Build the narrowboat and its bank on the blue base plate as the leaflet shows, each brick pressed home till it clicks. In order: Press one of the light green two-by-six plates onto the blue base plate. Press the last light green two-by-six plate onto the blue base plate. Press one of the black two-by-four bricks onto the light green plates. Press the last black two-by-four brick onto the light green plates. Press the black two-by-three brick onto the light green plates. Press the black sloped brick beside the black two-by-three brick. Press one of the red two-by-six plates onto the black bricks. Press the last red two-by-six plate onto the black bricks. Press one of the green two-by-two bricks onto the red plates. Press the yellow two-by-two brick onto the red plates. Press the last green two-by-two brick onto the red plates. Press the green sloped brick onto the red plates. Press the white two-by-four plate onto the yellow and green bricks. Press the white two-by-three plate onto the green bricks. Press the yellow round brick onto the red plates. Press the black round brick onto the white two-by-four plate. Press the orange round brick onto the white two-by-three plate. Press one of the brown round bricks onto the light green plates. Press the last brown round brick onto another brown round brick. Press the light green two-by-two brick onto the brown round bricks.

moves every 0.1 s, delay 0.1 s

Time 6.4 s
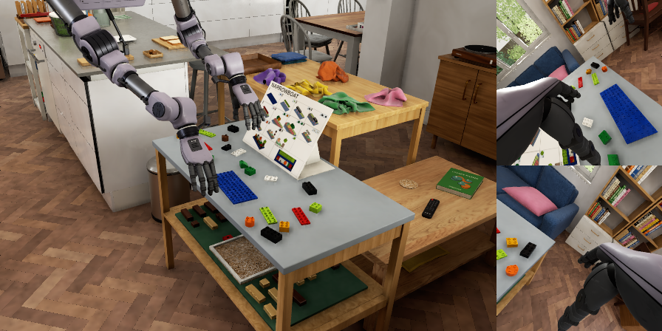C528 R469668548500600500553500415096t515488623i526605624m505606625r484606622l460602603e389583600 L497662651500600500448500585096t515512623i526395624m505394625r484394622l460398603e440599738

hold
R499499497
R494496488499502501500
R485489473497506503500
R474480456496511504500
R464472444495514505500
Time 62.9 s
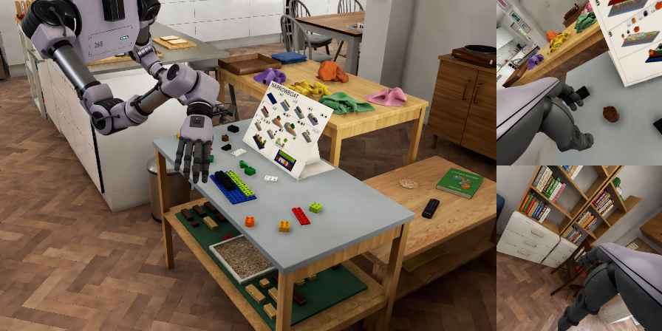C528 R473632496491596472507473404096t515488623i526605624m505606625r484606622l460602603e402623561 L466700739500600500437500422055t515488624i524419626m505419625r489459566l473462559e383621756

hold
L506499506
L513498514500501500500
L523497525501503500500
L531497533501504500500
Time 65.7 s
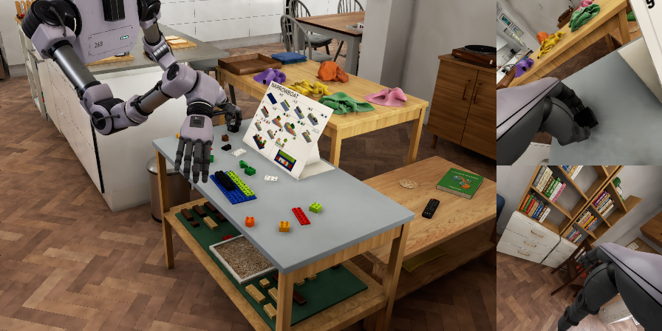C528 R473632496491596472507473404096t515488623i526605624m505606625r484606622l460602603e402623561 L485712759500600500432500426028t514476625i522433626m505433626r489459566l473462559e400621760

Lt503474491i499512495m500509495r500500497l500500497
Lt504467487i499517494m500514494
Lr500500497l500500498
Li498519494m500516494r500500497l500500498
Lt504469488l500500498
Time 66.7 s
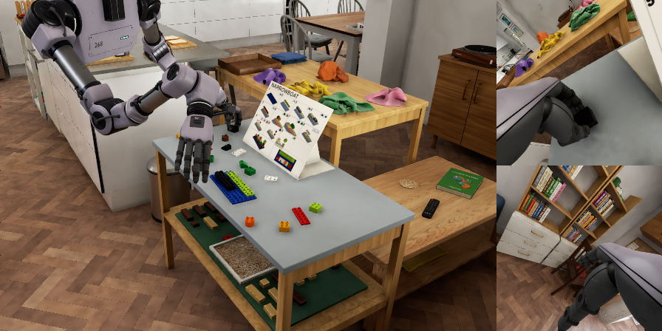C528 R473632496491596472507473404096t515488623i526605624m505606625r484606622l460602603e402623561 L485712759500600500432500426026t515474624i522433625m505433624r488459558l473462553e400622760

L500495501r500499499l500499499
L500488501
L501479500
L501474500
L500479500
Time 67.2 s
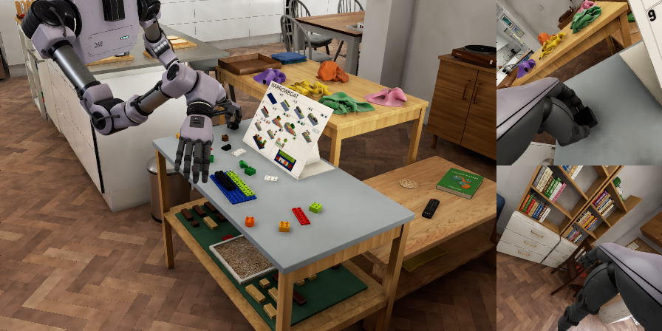C528 R473632496491596472507473404096t515488623i526605624m505606625r484606622l460602603e402623561 L485706759500600500433500426026t515474624i522433625m505433625r488458556l472461552e402613767

L500486500
L500493499
hold
hold
hold
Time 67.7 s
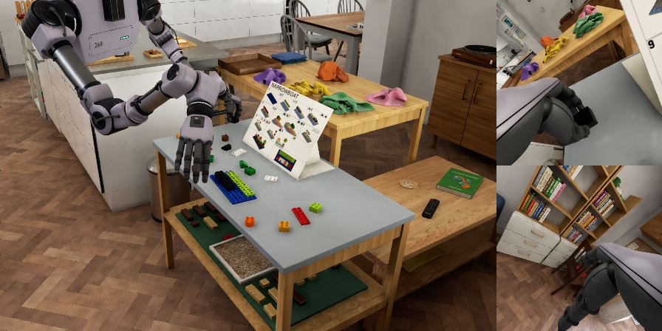C528 R473632496491596472507473404096t515488623i526605624m505606625r484606622l460602603e402623561 L485701759500600500433500426026t515474624i522433625m505433625r488458556l472461552e405608770

B501497500
B503489500
B505478500
B507467500
B510456500
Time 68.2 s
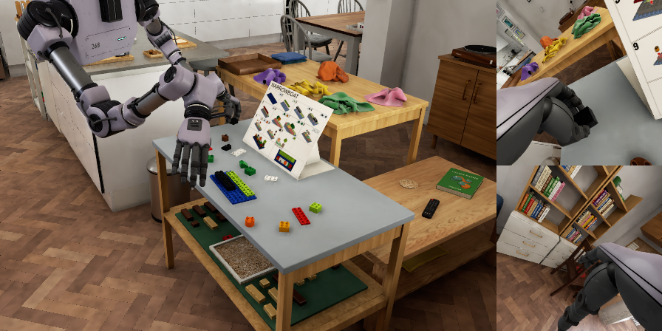C528 R470633488491596472507473404096t515488623i526605624m505606625r484606622l460602603e400623553 L483700751500600500432500426026t515474624i522433625m505433625r488458556l472461552e402608761

B512448501
B513443501
B513439501
B513438501
B513438500
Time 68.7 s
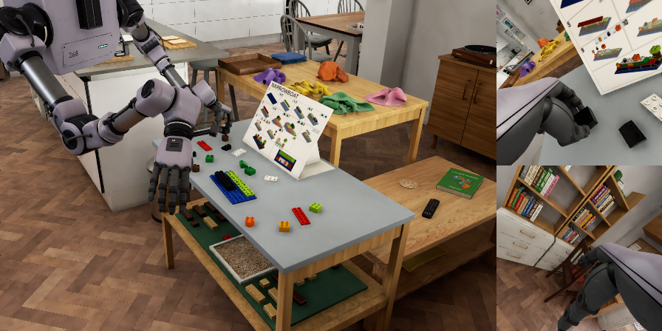C528 R462632456491596472507473404096t515488623i526605624m505606625r484606622l460602603e391623522 L473701720500600500433500426026t515474624i522433625m505433625r488458556l472461552e393608730

B513441500
B512446501
B511453501
B508463500
B506473500
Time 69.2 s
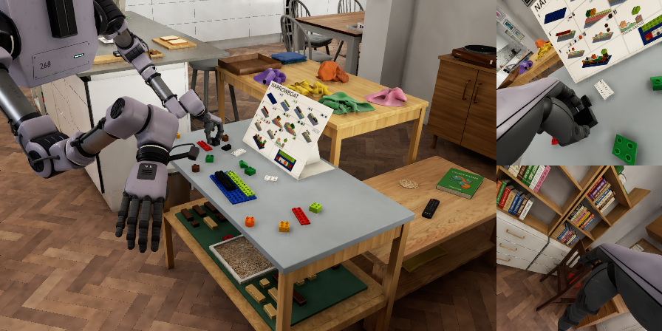C528 R454632429491596472507473404096t515488623i526605624m505606625r484606622l460602603e383623494 L465701692500600500433500426026t515474624i522433625m505433625r488458556l472461552e385608703

B504483500
hold
hold
hold
hold
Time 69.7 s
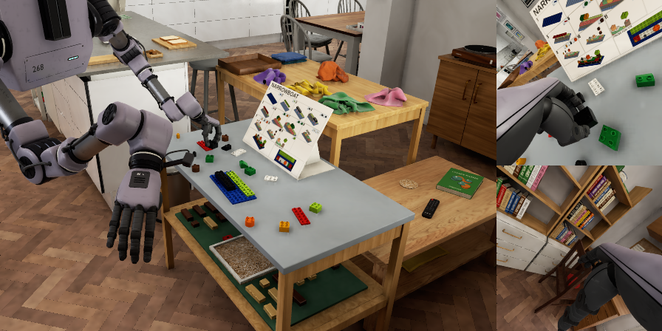C528 R453633425491596472507473404096t515488623i526605624m505606625r484606622l460602603e382623490 L464700689500600500433500426026t515474624i522433625m505433625r488458556l472461552e384608699

hold
hold
L502499493500501500500
L505499483500502500500
L510499470500504500500
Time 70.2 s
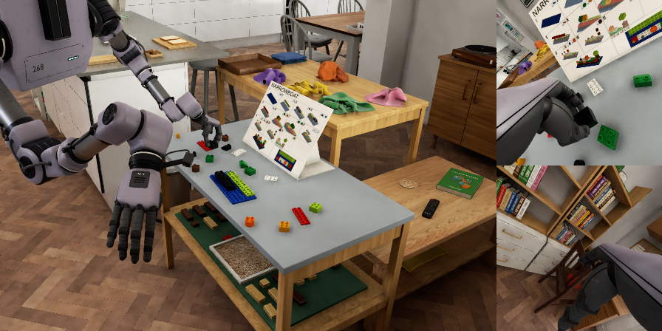C528 R453633425491596472507473404096t515488623i526605624m505606625r484606622l460602603e382623490 L465700685500600500432500427026t515474624i522433625m505433625r488458556l472461552e383611697

L514498458500506500500
L517497449500507500500
L518497445500508500500
L518497444500508500500
L519497443500508499500
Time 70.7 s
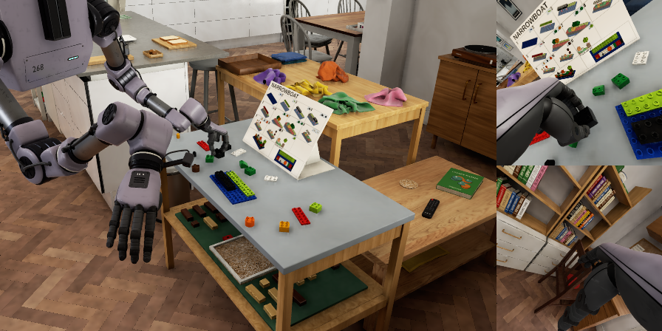C528 R453633425491596472507473404096t515488623i526605624m505606625r484606622l460602603e382623490 L474699658500600500423500437026t515474624i522433625m505433625r488458556l472461552e381634675

L519497443500508499500
L518497444499507500500
L519497443499507500500
L519498444500508500500
L518502444500508500500
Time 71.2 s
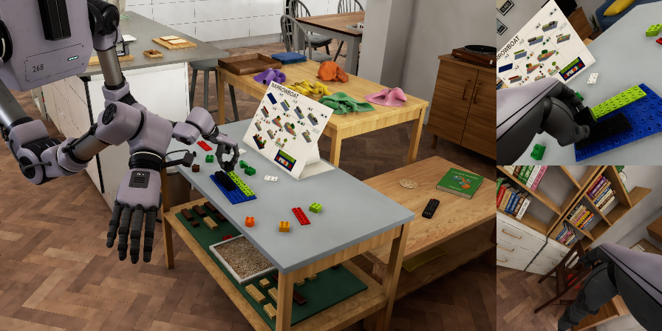C528 R453632425491596472507473404096t515488623i526605624m505606625r484606622l460602603e382623490 L485697627500600500414500448026t515474624i522433625m505433625r488458556l472461552e386648642

L517507447500507500500
L512517462500505500500
L508524477500504500500
L503522490
L500515498
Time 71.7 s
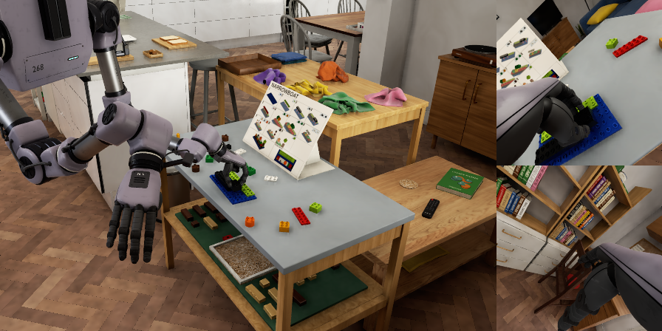C528 R453632425491596472507473404096t515488623i526605624m505606625r484606622l460602603e382623490 L491706608499600501410500457025t515474624i522433625m505433625r488458556l472461552e392650624

L500509501
L500504501
hold
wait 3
L500501500
L499501501
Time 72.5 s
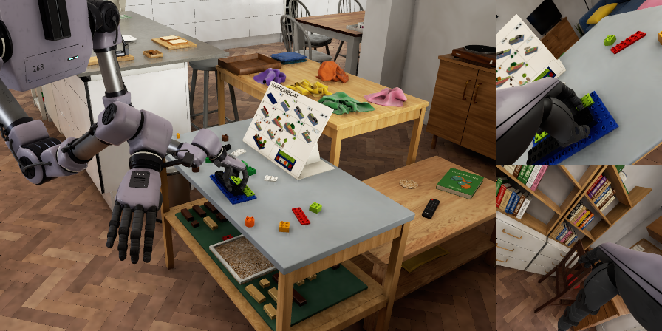C528 R453632425491596472507473404096t515488623i526605624m505606625r484606622l460602603e382623490 L491709608500600500410500456025t515474624i522433625m505433625r488458556l472461552e392650624

hold
hold
hold
L499501502500500499500
L498502503
L498503503
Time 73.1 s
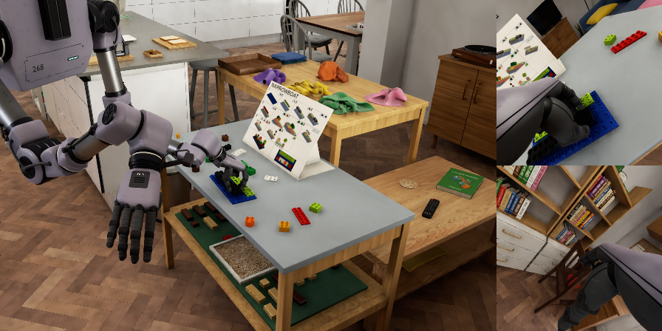C528 R453632425491596472507473404096t515488623i526605624m505606625r484606622l460602603e382623490 L490709609500600500410500456025t515474624i522433625m505433625r488458556l472461552e391650625

L500502501
L500502500
L500503500
L499506500
L498510500t504468487m500514495l500499499
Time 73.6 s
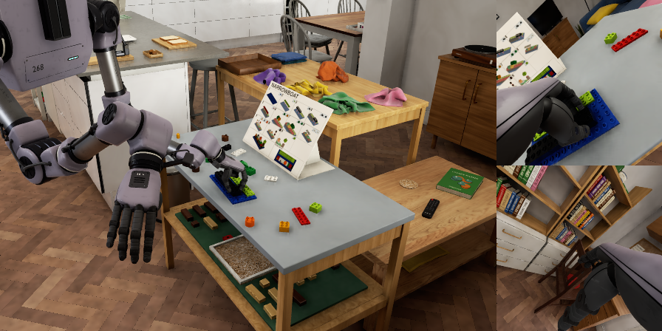C528 R453632425491596472507473404096t515488623i526605624m505606625r484606622l460602603e382623490 L490710609501600500410501456025t515474624i522434625m505433624r488458556l472461552e391650625

L496513500
L495514500
L495513499499500501500m500515495
hold
hold
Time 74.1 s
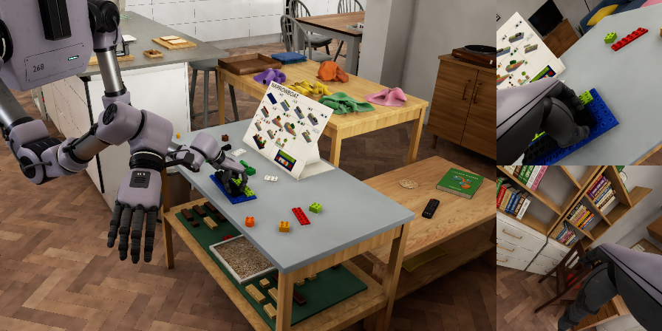C528 R453633425491596472507473404096t515488623i526605624m505606625r484606622l460602603e382623490 L490711609501600500410501457025t514475624i522434625m505434624r488458556l472460551e391650625

hold
L496510500t502483496i499509498m500507498
L497507500t500500501i500501500m500501500
L498504500t500501500i500499500m500499500
L498501500
L499499500t500500499i500499500m500499500
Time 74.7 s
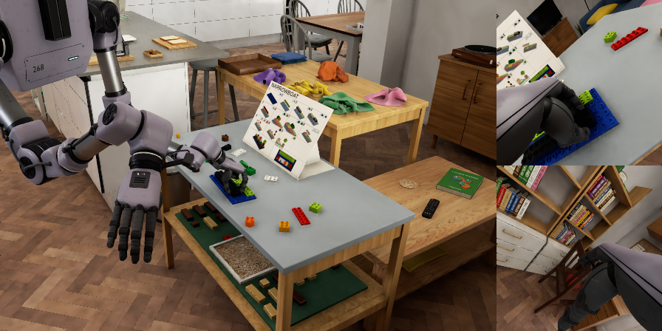C528 R453633425491596472507473404096t515488623i526605624m505606625r484606622l460602603e382623490 L490712609500600500410500457030t514477624i522433625m505432624r488458556l472460551e391650625

L500497500i500499500m500499500
L500491500t500504500i500495500m500495500
L500484503t501508500i501491500m500491500r500502504l500501504
L499478515500499500500t501510501i501489500m500489501r500502506
L497477531500497500500i501491500m500491501r500502506l500501504
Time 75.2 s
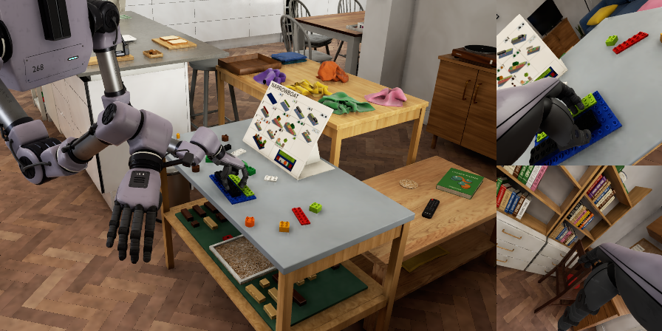C528 R453632425491596472507473404096t515488623i526605624m505606625r484606622l460602603e382623490 L490705612501600500410500456046t515485624i523424625m505423625r489459560l472461554e390650628

L495483547500495500500r500501505l500501504
L494491556500494500500r500500504l500501504
L494495560500493500500l500501503
L494497561500493500500l500501502
L494497559501494501500
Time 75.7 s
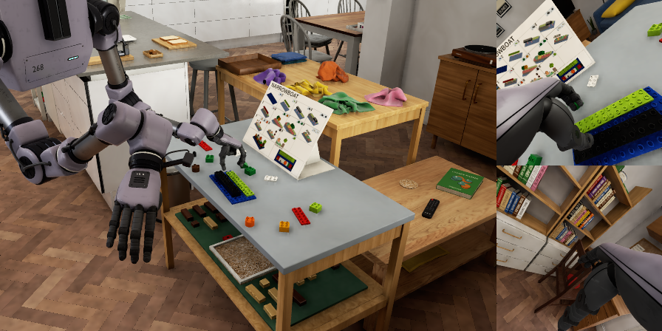C528 R453632425491596472507473404096t515488623i526605624m505606625r484606622l460602603e382623490 L487699642501600499416500446055t515488624i524419625m505418625r489460566l473462559e388643657

L494498559501494501500
L494498560500493500500
L493498560500493500500
L494497560500494500500
L494497559500494500500
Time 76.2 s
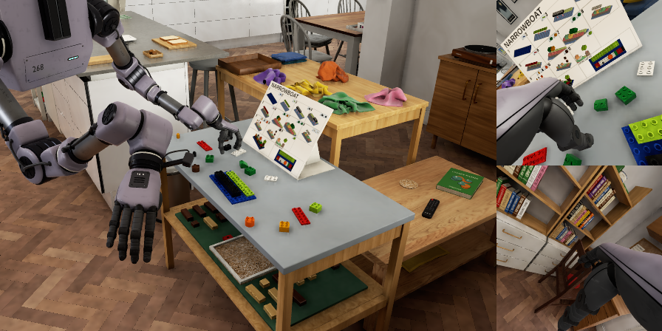C528 R453632425491596472507473404096t515488623i526605624m505606625r484606622l460602603e382623490 L483698675500600499423500436055t515488624i524419625m505418625r489460566l473462559e390623687

L494498559501493500500
L494500557501493500500
L495504551500494500500
L495507542500496500500
L497510526500498500500
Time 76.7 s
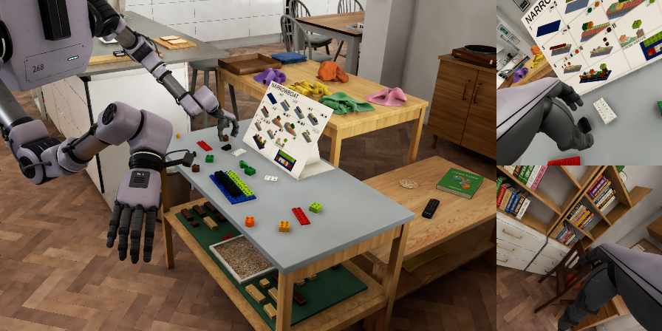C528 R453633425491596472507473404096t515488623i526605624m505606625r484606622l460602603e382623490 L480699704500600499430500428055t515488624i524419625m505418625r489460566l473462559e395605699

L498512514500498500500
hold
L500502501501500500500
L500500500
hold
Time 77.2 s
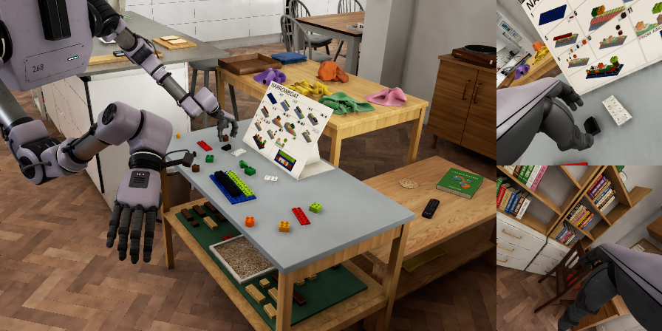C528 R453632425491596472507473404096t515488623i526605624m505606625r484606622l460602603e382623490 L479702707500600500431500427055t515488624i524419625m505418625r489460566l473462559e394608698

hold
hold
L500509500500502500500t500496500i500503500m500504500
L500517500500503500500t500493500i499507500m500507500
L500521500500502500500t500490500i499510500m500510500
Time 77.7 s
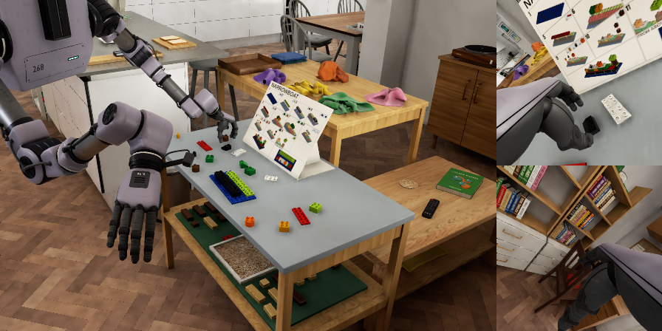C528 R453633425491596472507473404096t515488623i526605624m505606625r484606622l460602603e382623490 L479706707500600500430500429048t515485625i523422625m505422625r489460566l473462559e393613695

L501520500t500489500i499511500m500510500
L500515499500501500500t500489500i499511500m500511500
L499509499t500490500i499511500m500511500
Lt500500499i500501500m500501500
L499503500t502487496i500504498m500504497r500500499l500500499
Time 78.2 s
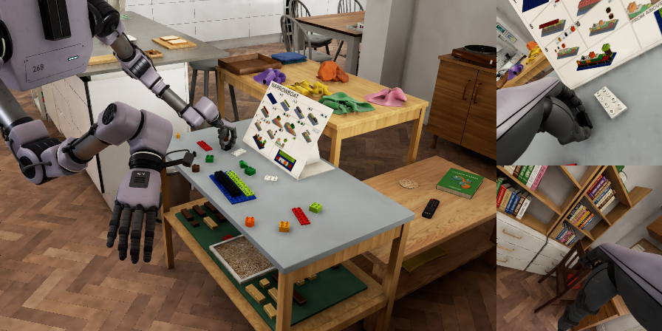C528 R453632425491596472507473404096t515488623i526605624m505606625r484606622l460602603e382623490 L480712707500600500429500430028t514477625i522434626m505434626r489460566l473462559e392620690

Lt503475491i499509496m500508495r500500497l500500497
Lt503468489i499514495m500513494
Lt503470490r500500497l500500497
Li499515496m500514495r500500497l500500498
Ll500500498
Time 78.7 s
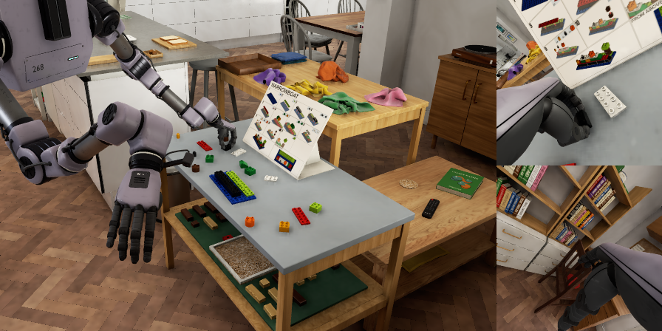C528 R453632425491596472507473404096t515488623i526605624m505606625r484606622l460602603e382623490 L479713707500600500429500430026t515474624i522433625m505433625r489460562l473462555e392620689

Lr500500497l500500498
hold
Lt504470489r500499497l500499498
hold
hold
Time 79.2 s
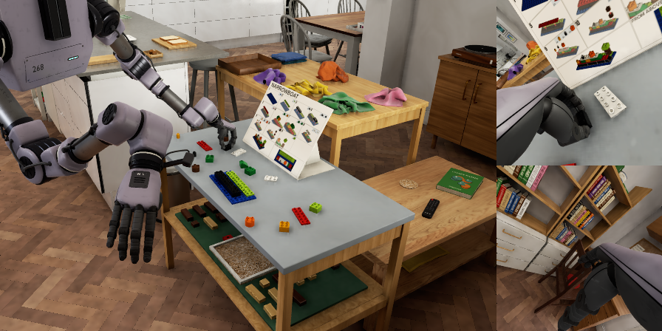C528 R453632425491596472507473404096t515488623i526605624m505606625r484606622l460602603e382623490 L479713707500600500429500430026t515474624i522433625m505433625r488459557l473462553e392620689

L499492499500501500500r500499499l500499499
L498484494500504500500
L495482480500513500500
L491485465500522500500r500499499l500499499
L487490455500527500500
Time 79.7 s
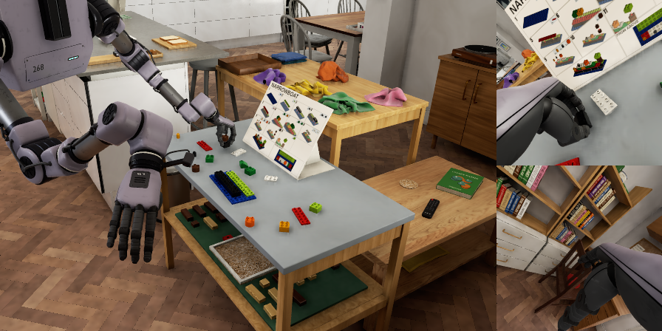C528 R453632425491596472507473404096t515488623i526605624m505606625r484606622l460602603e382623490 L477706698500600500417500445026t515474624i522433625m505433625r488458556l472460551e390611696

L486494451499530500500
L486496449499532500500
L486496449499532500500
L486496448499532500500
L487497450500532500500
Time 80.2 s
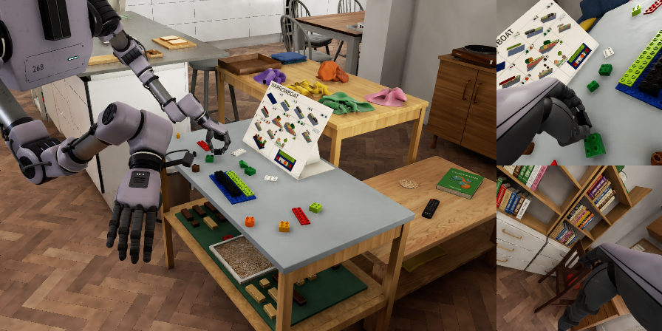C528 R453632425491596472507473404096t515488623i526605624m505606625r484606622l460602603e382623490 L470703671500600500400500500026t515474624i522433625m505433625r488457556l472460551e383609698

L487497449500532500500
L488496450499531500500
L488496455499528501500
L490497463499524501500
L493498473499517500500
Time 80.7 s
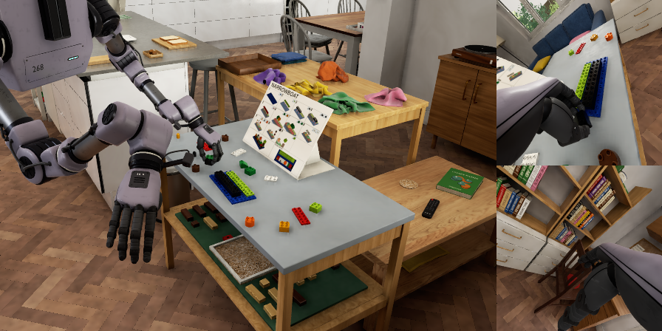C528 R453632425491596472507473404096t515488623i526605624m505606625r484606622l460602603e382623490 L463701646500600500415500552026t515474624i522433625m505433625r488457556l472460551e380615694

L496498484500510500500
L498499493500505501500
hold
L500500500
hold
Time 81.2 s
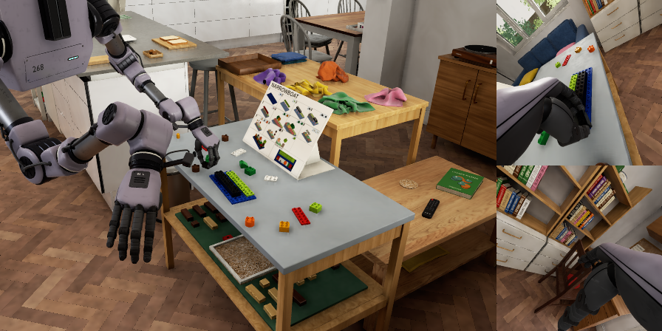C528 R453632425491596472507473404096t515488623i526605624m505606625r484606622l460602603e382623490 L462701642500600500420500560026t515474624i522433625m505433625r488457556l472460551e380616693

B500501499
B504505492
B511513480
B519522465
B527529452
B534536441
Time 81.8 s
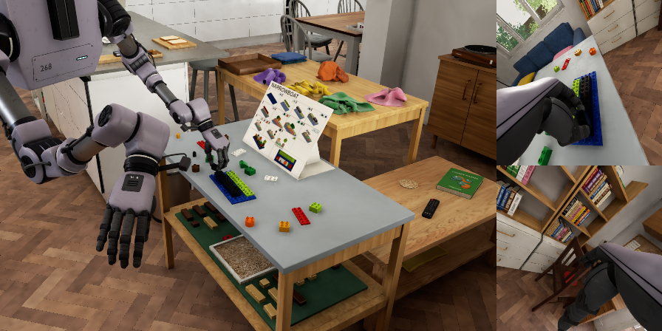C528 R448633419488596473498473404096t515488623i526605624m505606625r484606622l460602603e384623491 L478701634500600500426500567026t515474624i522433625m505433625r488457556l472460551e402616693

B537540435
B539542430
B541542428
B541542429
B537540434
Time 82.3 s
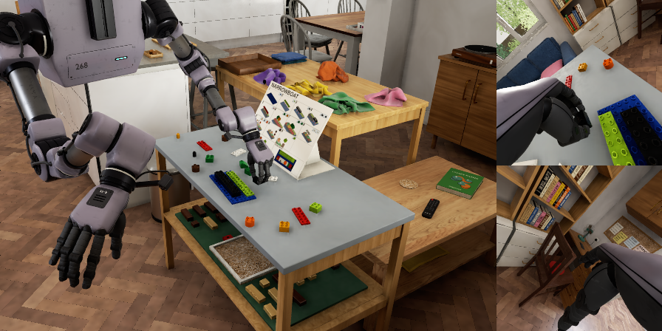C528 R433632406482596477473473408096t515488623i526605624m505606625r484606622l460602603e390623492 L519701606500600500446500584026t515474624i522433625m505433625r488457556l472460551e460616683

B532535443
B525527455
B519520466
B510511481
hold
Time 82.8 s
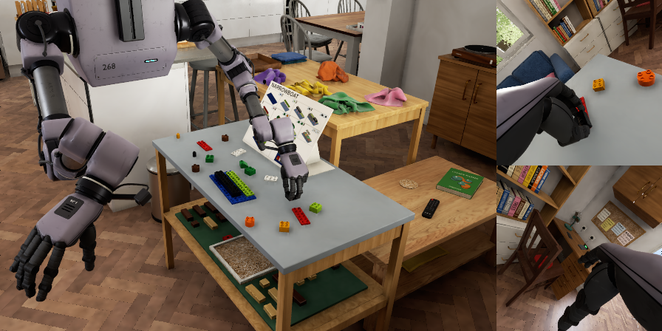C528 R423632401479596480458473413096t515488623i526605624m505606625r484606622l460602603e393623492 L539701584500600500460500592026t515474624i522433625m505433625r488457556l472460551e493616669

hold
Lt503471490i499516495
hold
hold
hold
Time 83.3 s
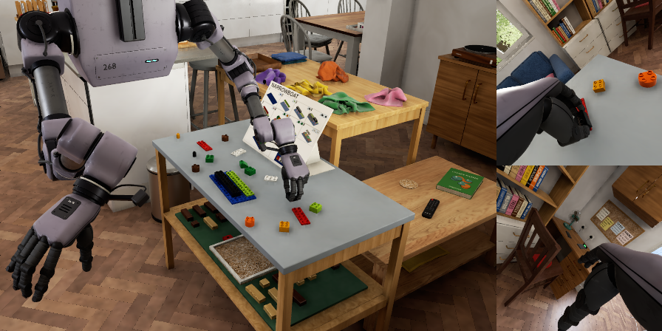C528 R422632401478596480458473413096t515488623i526605624m505606625r484606622l460602603e393623492 L538701584500600500460500592026t514474624i522433625m505433625r488457556l472460551e493616669

L496500501500504500500
L491500503500508500500
L485500507500515500500
L479501509500522500500
L475501510500526500500
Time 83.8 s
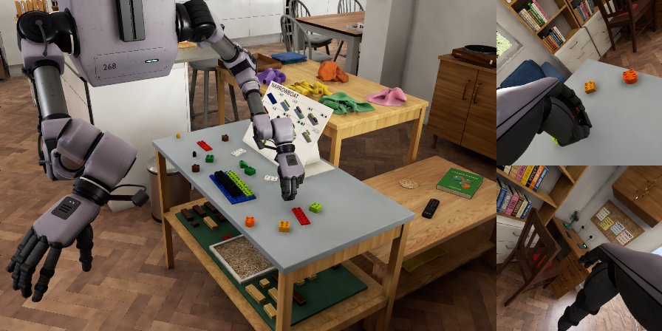C528 R422633401478596480458473413096t515488623i526605624m505606625r484606622l460602603e393623492 L532701587500600500481500598026t514474624i522433625m505433625r488457556l472460551e496611672

L471501511500529500500
L470501511500529501500
L470500511500529501500
L470500511500530501500
L471501511500530501500
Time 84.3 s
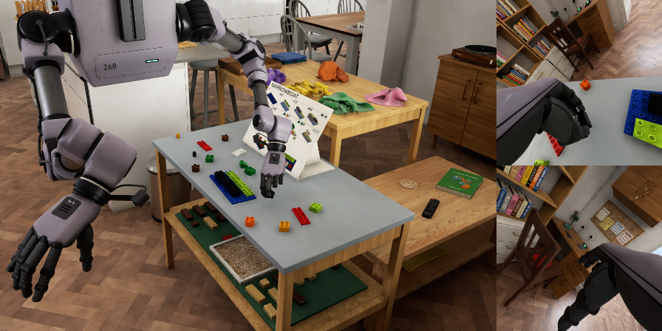C528 R422632401478596480458473413096t515488623i526605624m505606625r484606622l460602603e393623492 L516702593501600500535500594026t514474624i522433625m505433625r488457556l472460551e504602673

L471501511500530501500
L470500511500530501500
L470501511501530501500
L471504511501529500500
L475508509500525500500
